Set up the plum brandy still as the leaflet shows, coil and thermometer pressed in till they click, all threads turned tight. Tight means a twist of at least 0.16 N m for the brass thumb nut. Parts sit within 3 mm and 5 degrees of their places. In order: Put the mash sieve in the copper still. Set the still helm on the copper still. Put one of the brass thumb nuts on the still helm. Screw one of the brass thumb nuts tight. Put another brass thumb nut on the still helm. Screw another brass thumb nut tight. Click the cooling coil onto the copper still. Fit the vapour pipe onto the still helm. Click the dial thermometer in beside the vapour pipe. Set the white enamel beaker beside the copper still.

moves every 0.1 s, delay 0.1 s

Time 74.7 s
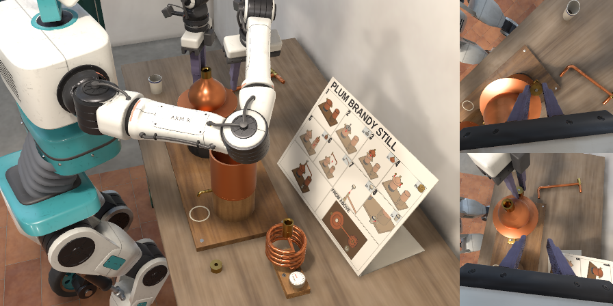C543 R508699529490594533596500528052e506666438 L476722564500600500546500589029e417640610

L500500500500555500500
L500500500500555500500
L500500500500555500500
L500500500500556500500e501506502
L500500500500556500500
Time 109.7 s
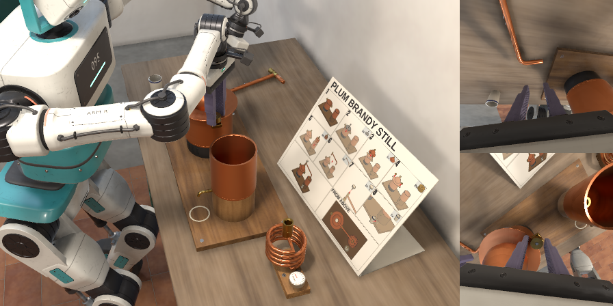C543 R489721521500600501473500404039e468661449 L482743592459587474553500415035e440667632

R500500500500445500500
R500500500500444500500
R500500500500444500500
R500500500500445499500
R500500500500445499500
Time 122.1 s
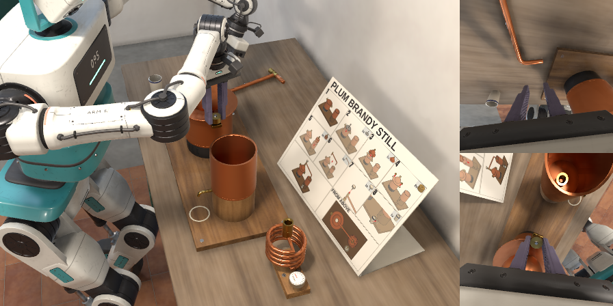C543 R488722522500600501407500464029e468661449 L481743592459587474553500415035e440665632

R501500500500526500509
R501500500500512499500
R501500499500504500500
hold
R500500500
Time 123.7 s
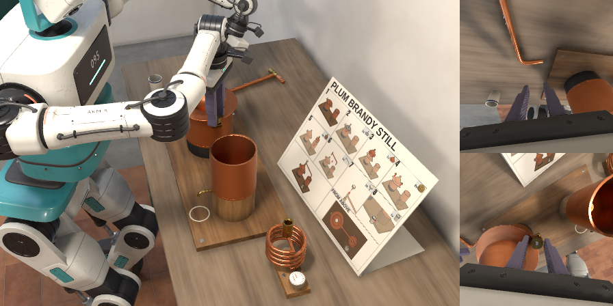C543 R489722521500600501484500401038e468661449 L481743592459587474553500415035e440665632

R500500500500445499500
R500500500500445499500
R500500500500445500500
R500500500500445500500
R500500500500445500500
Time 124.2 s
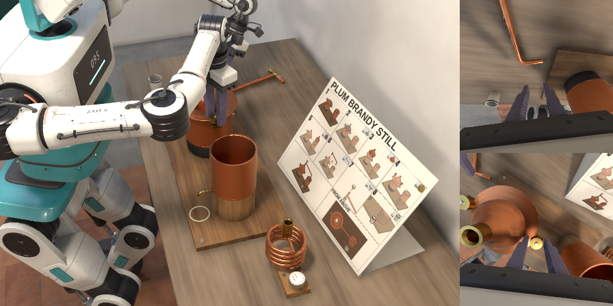C543 R489722521500600500577500436038e468661449 L482743592459587474553500415035e440665632

R500500500500445500500
R500500500500445500500
R500500500500444500500
R500500500500444500500
R500500500500445500500
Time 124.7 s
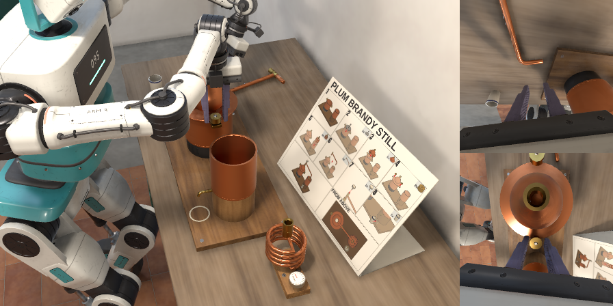C543 R489722521500600500594500535038e468661449 L481743592459587474553500415035e440665632

R500500500500445500500
R500500500500445500500
R500500500500445500500
R500500500500445499500
R500500500500445499500
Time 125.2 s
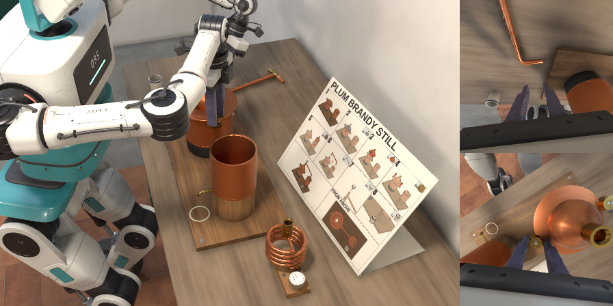C543 R489722521500600500518500598038e468661449 L482743592459587474553500415035e440665632

R500500500500445500500
R500500500500445500500
R500500500500446500500
R500500500500451500500
R500500500500459500462
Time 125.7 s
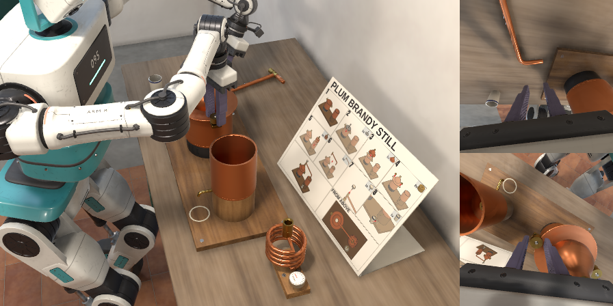C543 R489722521500600501427499568038e468661449 L481743592459587474553500415035e440665632

R500500500500474500500
R500500500500488500500
hold
hold
R501500500499500499500
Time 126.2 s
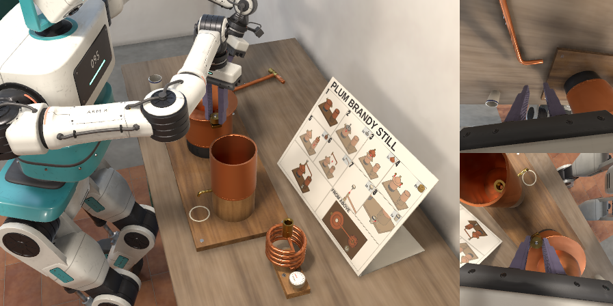C543 R488722521500600501412499548029e468661449 L481743592459587474553500415035e440665632

hold
R501500500500500500500
hold
hold
R500500500500523500500e500505499
R500500500500546500500
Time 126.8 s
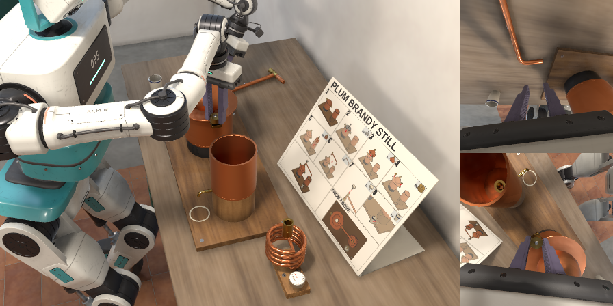C543 R488722521500600500419500559029e468661449 L481743592459587473553500415035e440665632

R500500500500554500500
R500500500500554500500
R500500500500554500500
R500500500500554500500
R500500500500555500500
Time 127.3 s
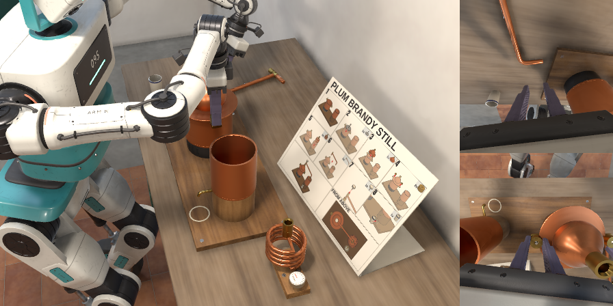C543 R489722521500600500508500600029e468661449 L481743592459587474553500415035e440665632

R500500501500555500500
R500500501500554500500
R500500501501554500500
R500500501501555500500
R500500501500555500500
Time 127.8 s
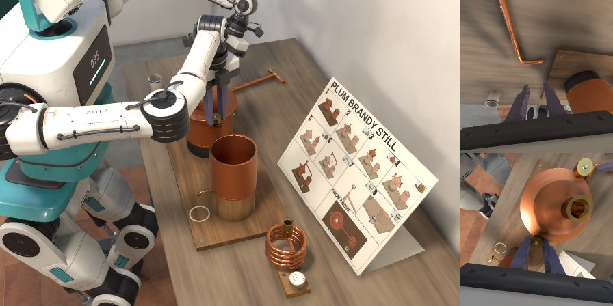C543 R488722521500600500589500545029e468661449 L481743592459587474553500415035e440665632

R501500502501554500500
R501500502501554500500
R501500502501555500500
R501500502501555500500
R501500502501555500500
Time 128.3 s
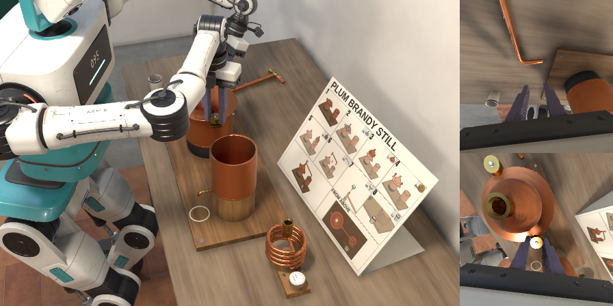C543 R488722521500600500585500447029e468660449 L481743592459587474553500415035e440665632

R502500502501554500500e500504499
R502500501501550500500
R502500501501545500500
R502500501500541500500
R502500501500538500500
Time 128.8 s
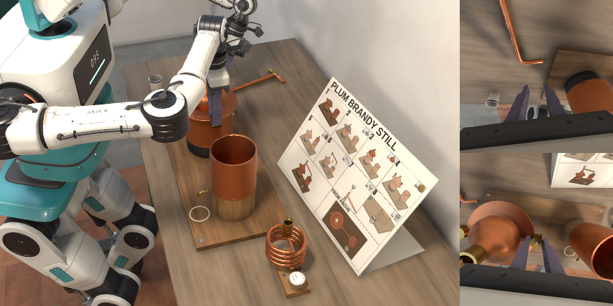C543 R489722521500600500511500401029e468661449 L481743592459587474553500415035e440665632

R500500500500533500500
R499500501500528500500
R499500501500523500500
R500500501501518500500
R500500501501511500500
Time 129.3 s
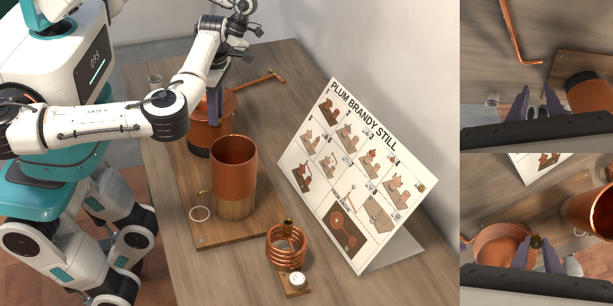C543 R489722521500600500465500406030e468661449 L481743592459587474553500415035e440665632

hold
hold
R500500501500512500500
R500500501500521500500
R500500501500516500500
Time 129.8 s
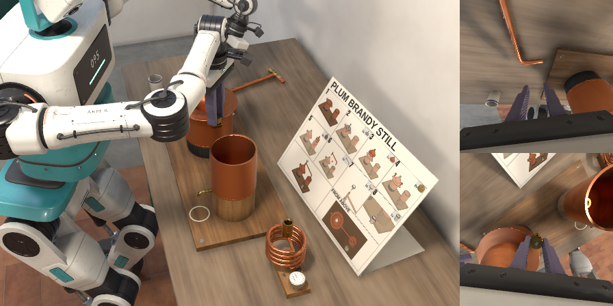C543 R488722521500600500448500415030e468661449 L481743592459587474553500415035e440665632

hold
hold
R501500501500511500500
R501500501500520500500
R500500501501515500500
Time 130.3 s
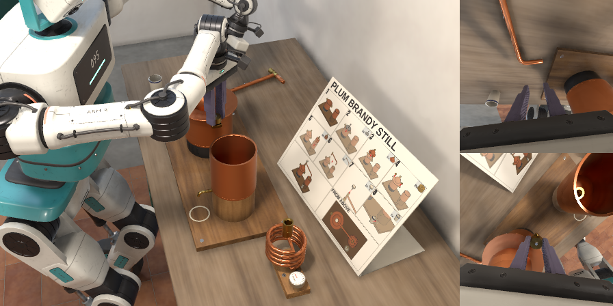C543 R488722521500600500433500426029e468661449 L481743592459587474553500415035e440665632

hold
R501500501500503499500
hold
hold
R501500501501501500510
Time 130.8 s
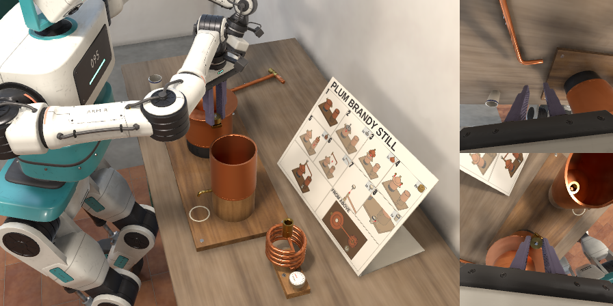C543 R488722521500600500429500430029e468661449 L481743592459587474553500415035e440665632

hold
hold
hold
R500500500500499500500
R500500499500487500500
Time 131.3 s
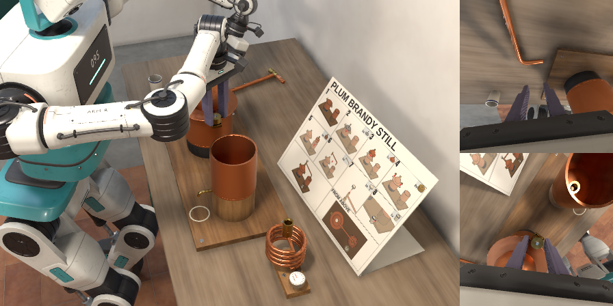C543 R489722522500600501429500429039e468661449 L481743592459587474553500415035e440665632

R500500500500474500500
R500500500500468500500
R500498500500469500500
R500490500500480500500
R500480500
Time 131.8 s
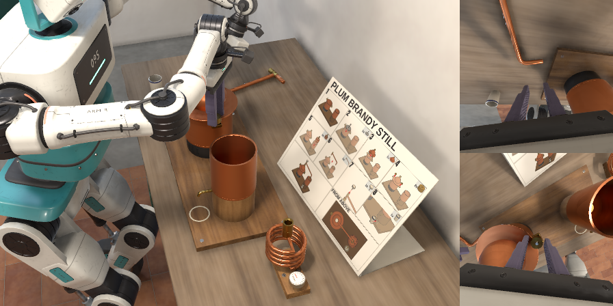C543 R489720521500600501470500405039e468660449 L482743592459587474553500415035e440665632

R500474500
R501473498500500499500
R506476491499497499500
R513479482499493498500
R522482470499489497500
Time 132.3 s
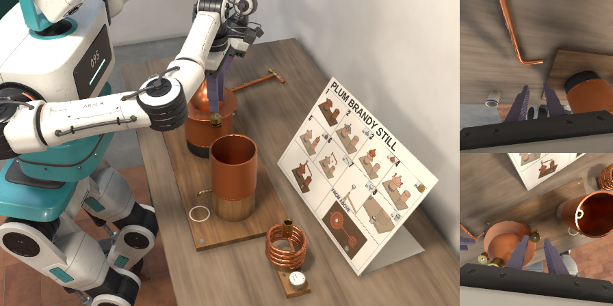C543 R491707518502600500476500403039e467653447 L481743592459587473553500415035e440665632

R528484462500485496500
R531485458500484495500
R531487457499484495500
R531489457499484496500
R530492456500484496513
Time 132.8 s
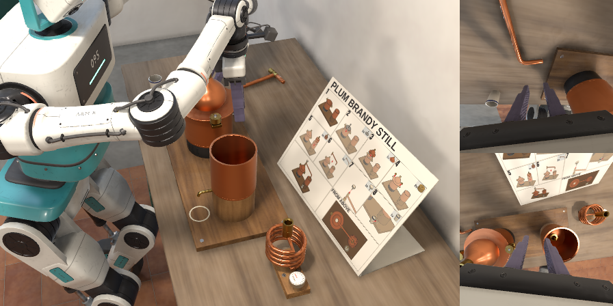C543 R508699495510600501505501400039e466650430 L481743592459587473553499415035e440665632

R528496455501484495500
R526501454501484495500
R524507453500484495500
R521512454501484495500
R516518454501484495500
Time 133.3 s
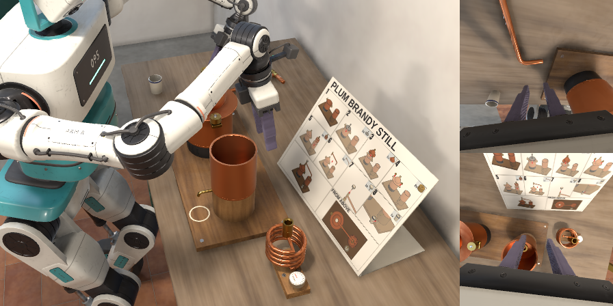C543 R522701470518598507535501406052e461654411 L482743592459587473553499415035e440665632

R513523455502484496500
R510526456502484496500
R508527457502484496500
R505529458502484496500
R504529461502485496500
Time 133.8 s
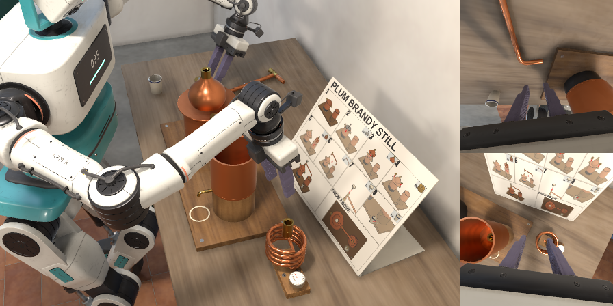C543 R527715446521596517562501421052e451664393 L481743592459587473553499415035e440665632

R503524469502489497500
R502516479502492498500
R501508489
R500503497500499500500
hold
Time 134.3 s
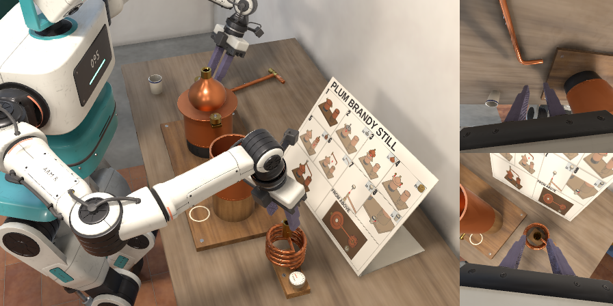C543 R528723436522595523571501430052e446669388 L481743592459587473553500415035e440665632

hold
R503508502499499500500
R506517504
R507522505
R506521505
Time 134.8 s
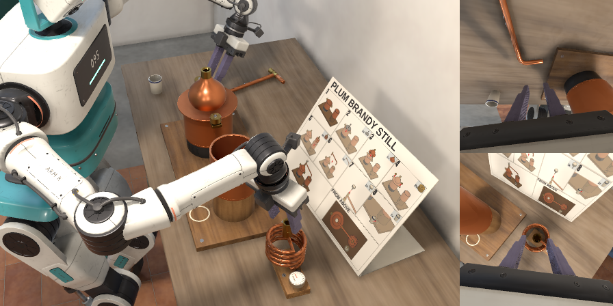C543 R530729438521595522572500431052e448671390 L482743592459587474553500415035e440665632

R504518504
R504515504
R502510502
hold
hold
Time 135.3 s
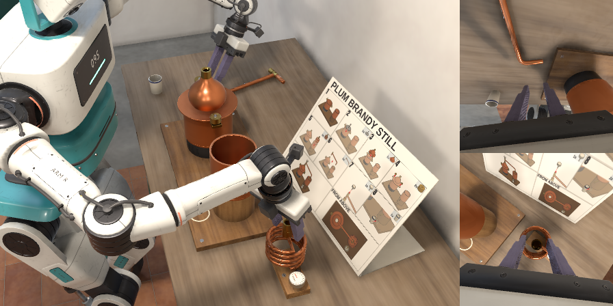C543 R531735439521595522572500431052e449674392 L482743592459587474553500415035e440665632

R500499500500500500460
R500500500500500500460
R501500500500500500460
R500501500
R500500500500500500460
R500500500500500500476
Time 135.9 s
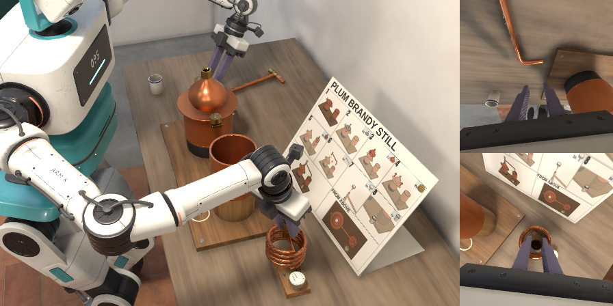C543 R531735439521595522572500431024e449674392 L481743592459587474553500415035e440665632

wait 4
R500492500
R500484501
R499475503
R496469506
R494461510
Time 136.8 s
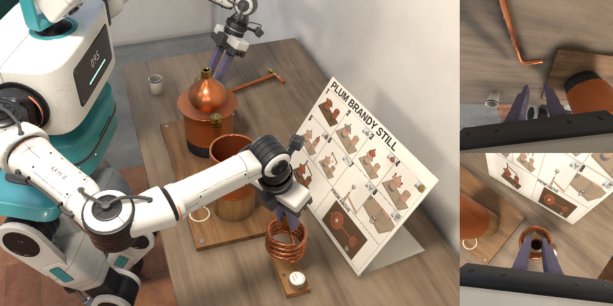C543 R530726441521595522572500431024e450670392 L482743592458587474553500415035e440665632

R492455512
R491451515
R491451516
R490452516
R488452517
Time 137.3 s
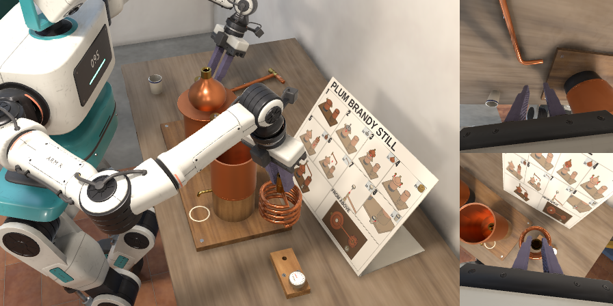C543 R526701448521595522572500431024e451659394 L482743592458587474553500415035e440665632

R486453518
R484455520
R480459522
R476463524
R470472528
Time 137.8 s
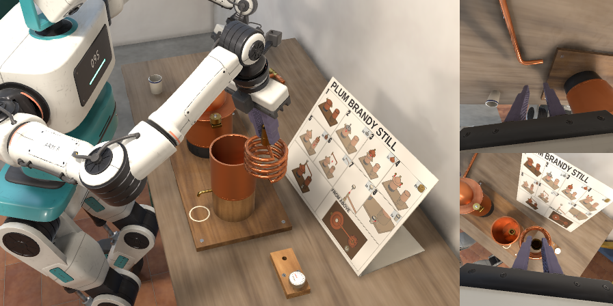C543 R516678460521595522572500431024e453647398 L482743592458587474553500415035e440665632

R465483530
R465497531
R467508530
R475514523
R484513515
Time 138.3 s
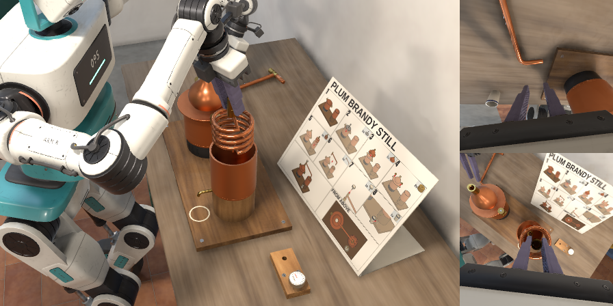C543 R498677475522595522572499431024e453646400 L482743592459587473553500415035e440665632

R492508507
hold
hold
hold
R507502505
R513506510500499499500
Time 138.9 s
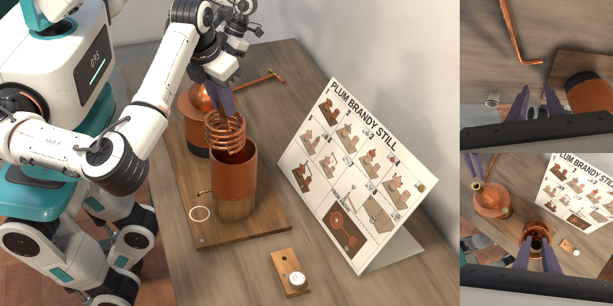C543 R496679477521595522572500431024e454647401 L482743592459587474553500415035e440665632

R512514511
R508521508
R503527504
R501530501
R500531499
